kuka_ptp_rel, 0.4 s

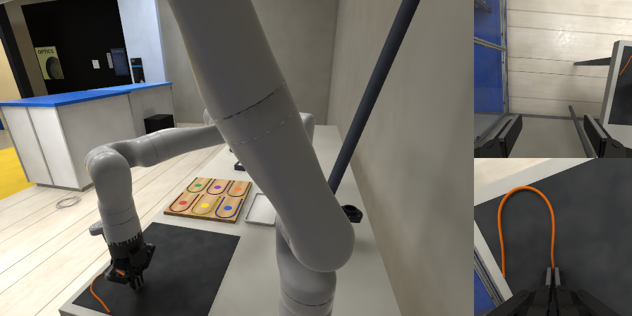R joints 59 77 20 21 -19 83 -76, 459 270 30, 0 0 -100, -40 -92 0, 2. L joints -24 27 18 88 -9 67 -137, 446 606 228, 0 0 -100, 0 -100 0, 85. Camera 97 656 524, 21 -91 -36, -98 -21 -4

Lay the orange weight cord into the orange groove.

R: PTP_REL {A1 -0.71, A2 -12.59, A3 -1.68, A4 12.42, A5 -2.18, A6 -4.45, A7 4.32}
R: GRIP(0.0)
